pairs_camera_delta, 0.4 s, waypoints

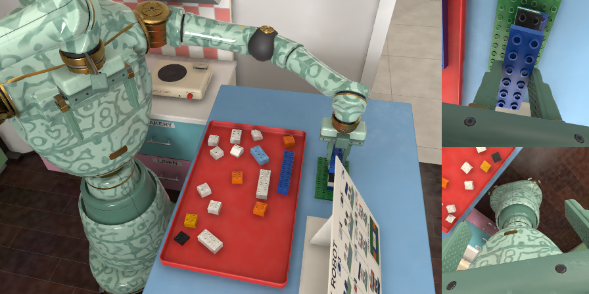R -214 -57 746, 6 69 73, -74 52 -43, 110. L 323 26 1111, 5 69 72, 97 13 -19, 30. Base. Camera 964, -6 -68 -73

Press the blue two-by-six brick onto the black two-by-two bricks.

R: position x=+0 y=+0 z=+0 rotation rx=+0.1 ry=+0.0 rz=+0.0 | L: position x=+31 y=+8 z=+17 rotation rx=+0.1 ry=+0.6 rz=-0.5 grip=-30 | base forward=+0 left=+0 turn_left=+0.0
